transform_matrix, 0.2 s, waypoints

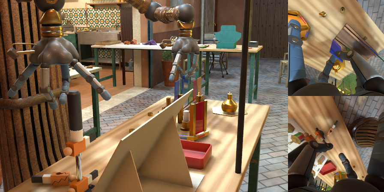R 415 -426 239, 0 0 -100, -25 97 0, 35, tips 0 -27 179, 146 0 157, 0 27 179, -146 0 158. L 548 301 193, 0 0 -100, -99 12 0, 0, tips 0 9 178, 135 0 167, 0 -8 178, -134 0 167. Base. Camera 1033 -1124 474, -43 87 -24, 90 44 -2
right matrix: -0.968 -0.252 0.002 0.415 -0.252 0.968 -0.002 -0.426 -0.001 -0.003 -1.000 0.239; gripper: 0.035; thumb: 0.000 -0.027 0.179; index: 0.146 0.000 0.157; middle: 0.000 0.027 0.179; ring: -0.146 0.000 0.158
left matrix: -0.121 -0.993 0.004 0.548 -0.993 0.121 0.003 0.301 -0.004 -0.003 -1.000 0.193; gripper: 0.000; thumb: 0.000 0.009 0.178; index: 0.135 0.000 0.167; middle: 0.000 -0.008 0.178; ring: -0.134 0.000 0.167
base: 0.000 0.000 0.000

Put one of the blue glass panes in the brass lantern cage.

right matrix: -0.966 -0.260 0.004 0.416 -0.260 0.966 0.002 -0.427 -0.005 0.001 -1.000 0.238; gripper: 0.034; thumb: 0.000 -0.026 0.178; index: 0.145 0.000 0.159; middle: 0.000 0.027 0.178; ring: -0.146 0.000 0.157
left matrix: -0.341 -0.940 0.007 0.562 -0.940 0.341 0.015 0.253 -0.016 -0.001 -1.000 0.232; thumb: 0.000 -0.013 0.162; index: 0.127 0.000 0.172; middle: 0.000 0.025 0.152; ring: -0.126 0.000 0.172
